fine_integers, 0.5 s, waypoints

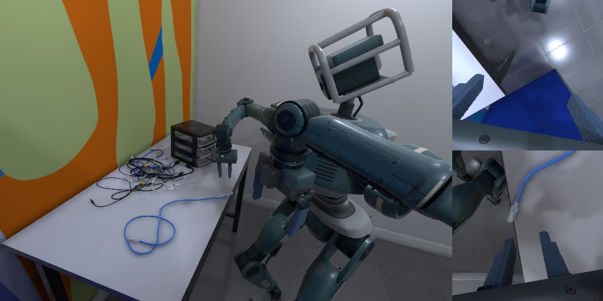R 218 -333 92, -11 7 -99, 78 -62 -13, 32. L 368 124 310, 0 0 -100, 0 100 0, 110. Camera 658 380 618, -47 -77 -43, -87 47 10
21754,-33272,9160,-27270,-13156,1110,3200,36755,12441,30995,20,-31413,-4,11000

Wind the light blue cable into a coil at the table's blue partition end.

20861,-29653,3928,-25343,-16428,1268,6000,36763,12434,31070,24,-31416,1,11000
